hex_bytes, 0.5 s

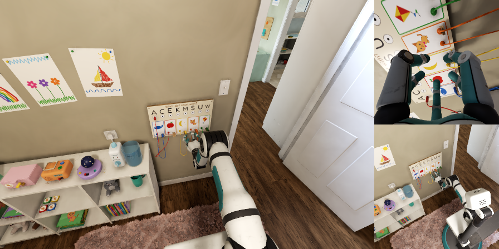R 29 826 841, -21 4 98, -93 31 -21, 57, tips 0 -36 146, 35 -12 146, 21 30 146, -21 30 147, -35 -12 147. Base. Head -12 40. Camera 1668, 0 64 77, 100 0 0

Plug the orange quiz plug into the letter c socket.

A6D59BA2D8267B57F1A32800800800800800800800800800800800800800800800800800800800800
